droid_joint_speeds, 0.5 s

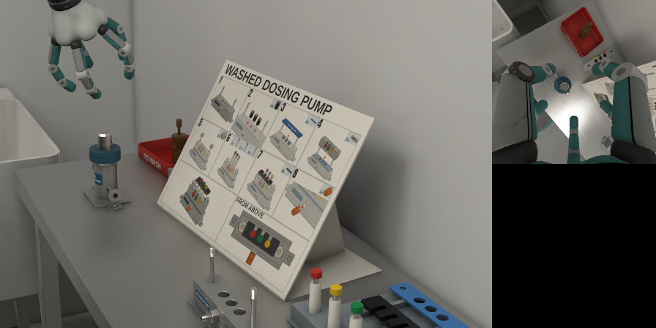R joints -23 -2 136 0 20 108, 477 178 250, 40 17 -90, 12 -98 -13, 99, tips 0 -58 147, 55 -18 147, 33 47 147, -34 46 147, -55 -18 147. Torso joints 759. Camera 64 -1236 621, 42 84 -35, 90 -44 2

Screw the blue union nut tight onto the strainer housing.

done
